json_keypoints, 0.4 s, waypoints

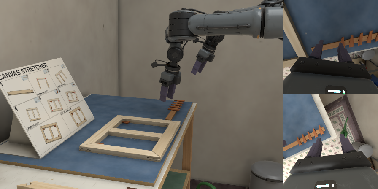R 577 -210 181, 42 3 -90, 8 -100 0, 60. L 578 78 97, 20 -3 -98, -3 -100 3, 49. Base. Camera -166 1288 460, 57 -78 -24, -81 -59 1
{"right": {"points": [526.4, -213.6, 289.4, 574.0, -169.8, 180.7, 580.7, -249.4, 180.9]}, "left": {"points": [554.8, 82.1, 214.4, 577.1, 43.6, 97.7, 579.5, 112.6, 95.9]}, "base": [0.0, 0.0, 0.000]}

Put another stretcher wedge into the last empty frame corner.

{"right": {"points": [526.5, -213.9, 289.7, 574.1, -170.0, 181.0, 580.8, -249.6, 181.2]}, "left": {"points": [547.7, 16.7, 213.4, 559.6, -12.5, 93.7, 540.8, 45.1, 93.1]}, "base": [0.1, 0.0, 0.000]}
